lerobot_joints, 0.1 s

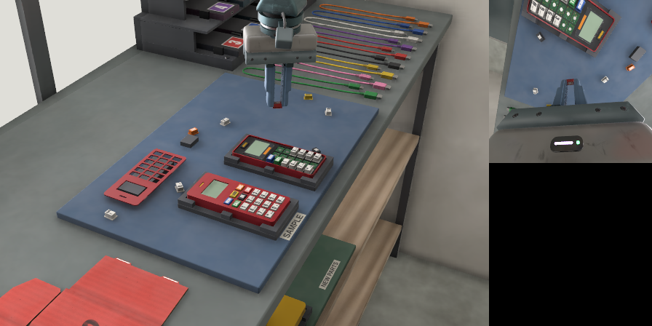R joints 9 35 7 98 -6 47 63, 592 -35 69, 1 -1 -100, 88 47 0, 12. Torso joints 483. Camera 302 816 556, 31 -76 -57, -92 -38 0
{"j1.pos": 8.8, "j2.pos": 35.2, "j3.pos": 6.9, "j4.pos": 97.7, "j5.pos": -5.9, "j6.pos": 47.1, "j7.pos": 62.9, "grip.pos": 11, "t1.pos": 482.6}

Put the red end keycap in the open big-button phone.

{"j1.pos": 10.5, "j2.pos": 32.8, "j3.pos": 15.6, "j4.pos": 103.5, "j5.pos": -11.5, "j6.pos": 45.0, "j7.pos": 46.0, "grip.pos": 7, "t1.pos": 483.1}
